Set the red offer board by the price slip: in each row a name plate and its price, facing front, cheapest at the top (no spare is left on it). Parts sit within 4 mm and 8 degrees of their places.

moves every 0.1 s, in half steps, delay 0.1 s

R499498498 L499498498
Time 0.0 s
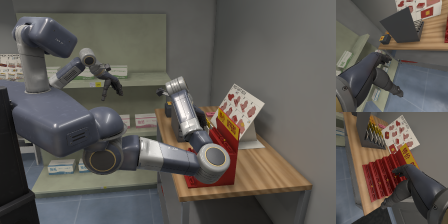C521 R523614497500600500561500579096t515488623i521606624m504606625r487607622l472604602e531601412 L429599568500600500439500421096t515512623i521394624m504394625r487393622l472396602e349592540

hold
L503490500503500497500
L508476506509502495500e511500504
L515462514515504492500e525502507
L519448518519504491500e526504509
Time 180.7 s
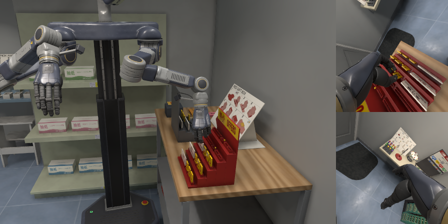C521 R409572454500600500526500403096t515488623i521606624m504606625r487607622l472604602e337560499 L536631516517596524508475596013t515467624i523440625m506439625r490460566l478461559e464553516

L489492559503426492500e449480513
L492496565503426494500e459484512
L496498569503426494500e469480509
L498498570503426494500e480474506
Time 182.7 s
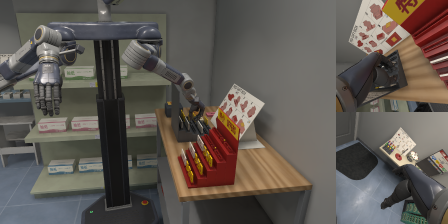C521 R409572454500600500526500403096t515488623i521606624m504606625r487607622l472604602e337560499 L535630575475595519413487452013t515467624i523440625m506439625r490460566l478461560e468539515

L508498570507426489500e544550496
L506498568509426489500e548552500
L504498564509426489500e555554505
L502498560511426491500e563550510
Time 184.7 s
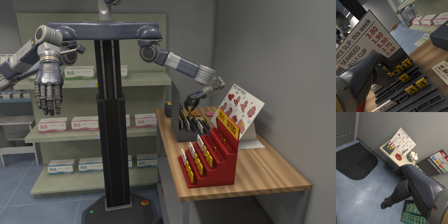C521 R409572454500600500526500403096t515488623i521606624m504606625r487607622l472604602e337560499 L534642639471596496595529507013t515467624i523440625m506439625r490460566l478461560e545573574

L499520510502490500500
L498512502
L498504500
hold
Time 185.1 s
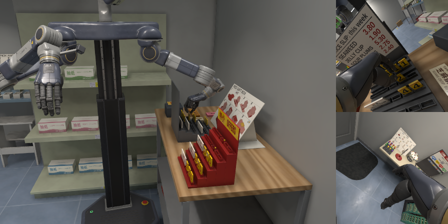C521 R409572454500600500526500403096t515488623i521606624m504606625r487607622l472604602e337560499 L534645640471596495594530514013t515467624i523440625m506439625r490460566l478461560e546575581

L498500502
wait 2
L498512502
L500524502
L498528502
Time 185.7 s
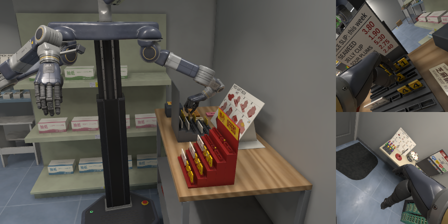C521 R409572454500600500526500403096t515488623i521606624m504606625r487607622l472604602e337560499 L534646640471596495595529514013t515467624i523440625m506439625r490460566l478461560e546575582

L498526502
L498516502500500498500
hold
hold
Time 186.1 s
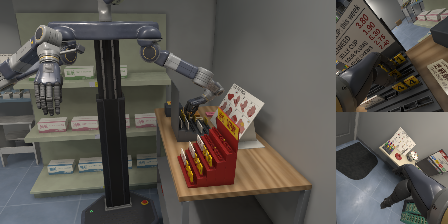C521 R409572454500600500526500403096t515488623i521606624m504606625r487607622l472604602e337560499 L535652641471596496595529514013t515467624i523440625m506439625r490460566l478461560e545578584

hold
hold
Lt500496500i500504500m500504500
Lt500495500i500505500m500505500
Li500505500m500505500
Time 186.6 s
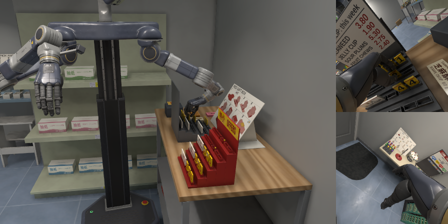C521 R409572454500600500526500403096t515488623i521606624m504606625r487607622l472604602e337560499 L535652641472596495595529514009t515465624i523442626m506441625r490460566l478461560e545578583

Lt500496500i500506500m500505500
Lt500501500i500506500m500505500
Lt500498499i500502499m500501499
Lt500492497i499502498m500502498r500500499l501499499
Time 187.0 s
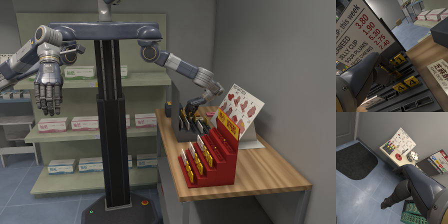C521 R409572454500600500526500403096t515488623i521606624m504606625r487607622l472604602e337560499 L535651641472596496595529514003t515464625i524447627m506446626r490460566l478461560e545578583

Lt501487496i499503498m500502498r500500497l501500497
Lt501487496i499504498m500504498l501500497
Lt501489497i499506498r500500497l501500497
L498496500m499505498r500500497l501499497
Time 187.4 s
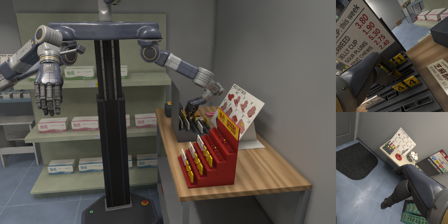C521 R409572454500600500526500403096t515488623i521606624m504606625r487607622l472604602e337560499 L535652641472596495595529514001t515461624i524446626m507445625r490460563l479461557e545578583

L498482498500504500500
L499466494500508500500r500500497l500500498e505482471
L502454482498518500500l500500498e501478448
L503450470498530500500r500499497l500500498e493480420
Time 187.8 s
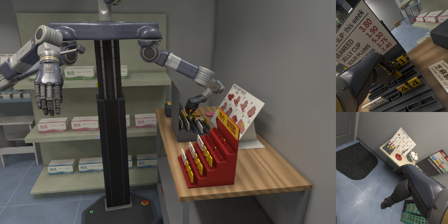C521 R409572454500600500526500403096t515488623i521606624m504606625r487607622l472604602e337560499 L535647639472596496595529510001t515461624i524446626m506445625r490460560l479460554e545576580

L504448457498540498500
L503448447496548498500
L505448441496554500500r500499498l500499499
L504452439496554500500e437482387
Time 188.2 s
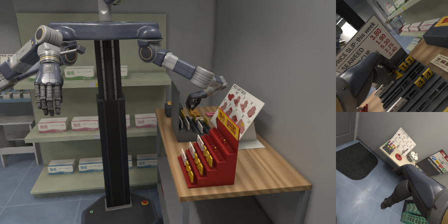C521 R409572454500600500526500403096t515488623i521606624m504606625r487607622l472604602e337560499 L536636629473596503594527478001t515461624i524446626m506445625r490459558l479460552e541572559

L502460438496554500500e428478394
L502466434496554500500r500498499l500499499e417480401
L503470429496554500500e405484410
L503474423496554500500e396482421
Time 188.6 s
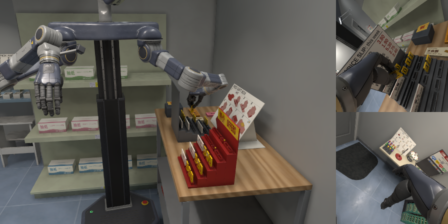C521 R409572454500600500526500403096t515488623i521606624m504606625r487607622l472604602e337560499 L537627615476596511576526441001t515461624i524446626m506445625r490458556l478459551e525568536

L503480421496554500500e389482432
L503486419494552499500e386484444
L502490417494552499500e385484456
L504490417496554498500e384480467
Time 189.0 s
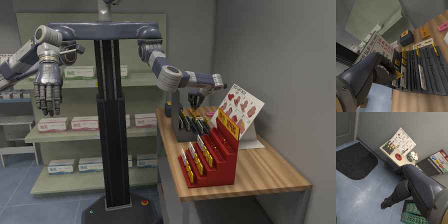C521 R409572454500600500526500403096t515488623i521606624m504606625r487607622l472604602e337560499 L539623595484597517542522412001t515461624i524446626m506445625r490457556l478458551e495564519

L504490415496554500500
L502490415496554500500
L504490417494554499500e397484497
L504488417494554499500e406482505
